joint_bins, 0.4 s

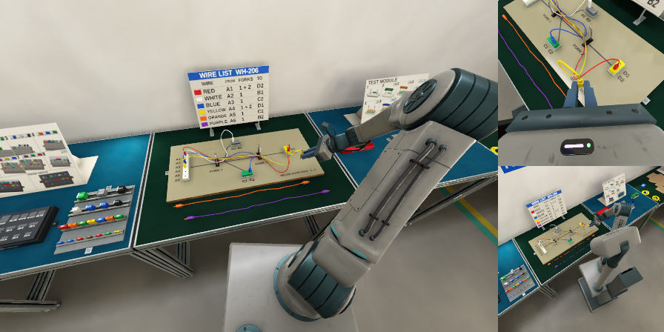R joints 42 35 19 111 44 48 -128, 540 -80 1014, 26 62 -74, 92 -38 0, 11. Torso joints 600. Base. Camera -1 152 1605, 62 2 -78, 3 -100 0

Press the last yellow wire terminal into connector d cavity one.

104 145 130 97 114 135 145 12 128 128 128 128
